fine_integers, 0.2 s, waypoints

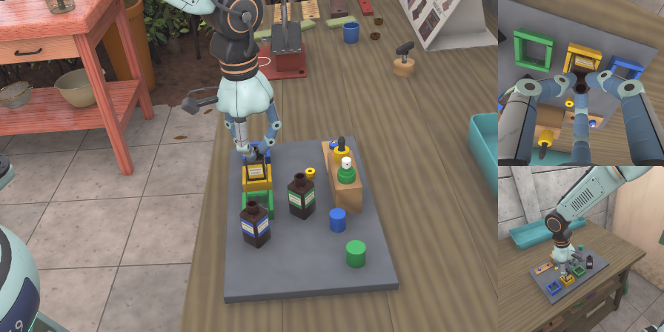R 367 337 914, 1 1 -100, -6 100 0, 13, tips 0 -14 146, 12 7 146, -12 8 146. Camera 624 -333 1423, -30 74 -60, 95 28 -12
36741,33728,91443,-861,31280,79,1261,0,-1426,14591,1197,720,14585,-1241,786,14623

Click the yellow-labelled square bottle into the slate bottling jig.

36741,33721,89943,-947,31356,-4,69,0,-366,14122,-69,-40,13889,112,-199,13881
